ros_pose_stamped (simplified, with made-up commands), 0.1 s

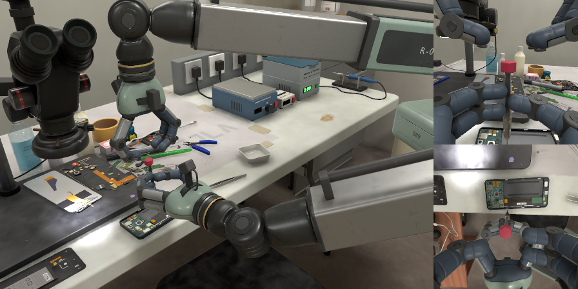R 719 -210 174, 0 0 -100, -82 -58 0, 34, tips 0 -26 130, 12 25 131, -12 25 131. L 722 -214 120, 57 -82 0, -82 -57 0, 1, tips 0 11 130, 12 -7 131, -12 -7 131. Camera 711 415 509, -17 -87 -46, -98 21 -3
right_pose: {position: {x: 0.7189, y: -0.2104, z: 0.1743}, orientation: {x: 0.888, y: -0.460, z: -0.001, w: 0.001}}
right_gripper: {position: 0.0338}
right_thumb: {thumb_x: 0.0000, thumb_y: -0.0260, thumb_z: 0.1296}
right_index: {index_x: 0.0115, index_y: 0.0248, index_z: 0.1308}
right_middle: {middle_x: -0.0115, middle_y: 0.0250, middle_z: 0.1305}
left_pose: {position: {x: 0.7223, y: -0.2145, z: 0.1204}, orientation: {x: 0.628, y: -0.328, z: 0.627, w: 0.324}}
left_gripper: {position: 0.0006}
left_thumb: {thumb_x: 0.0000, thumb_y: 0.0107, thumb_z: 0.1299}
left_index: {index_x: 0.0115, index_y: -0.0069, index_z: 0.1309}
left_middle: {middle_x: -0.0115, middle_y: -0.0071, middle_z: 0.1308}

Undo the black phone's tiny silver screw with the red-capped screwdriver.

right_pose: {position: {x: 0.7211, y: -0.2119, z: 0.1653}, orientation: {x: 0.890, y: -0.456, z: -0.001, w: 0.001}}
right_gripper: {position: 0.0277}
right_thumb: {thumb_x: 0.0000, thumb_y: -0.0230, thumb_z: 0.1296}
right_index: {index_x: 0.0115, index_y: 0.0218, index_z: 0.1308}
right_middle: {middle_x: -0.0115, middle_y: 0.0220, middle_z: 0.1305}
left_pose: {position: {x: 0.7224, y: -0.2145, z: 0.1205}, orientation: {x: 0.628, y: -0.328, z: 0.627, w: 0.324}}
left_gripper: {position: 0.0000}
left_thumb: {thumb_x: 0.0000, thumb_y: 0.0047, thumb_z: 0.1266}
left_index: {index_x: 0.0115, index_y: -0.0013, index_z: 0.1271}
left_middle: {middle_x: -0.0115, middle_y: -0.0002, middle_z: 0.1261}
